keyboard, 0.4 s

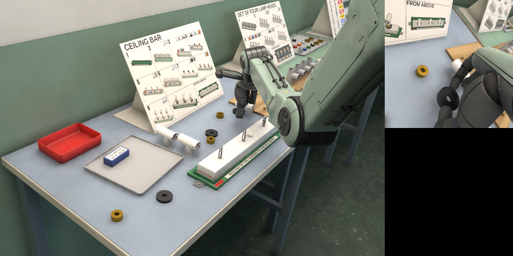R 200 570 1094, 0 100 -1, 16 1 99, 21, tips 23 29 129, 23 83 131, 8 54 76, -14 51 68. Base. Camera 624, 4 50 86, 100 -7 0

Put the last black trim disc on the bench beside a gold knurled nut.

> a17 f48 w13 e8 x15
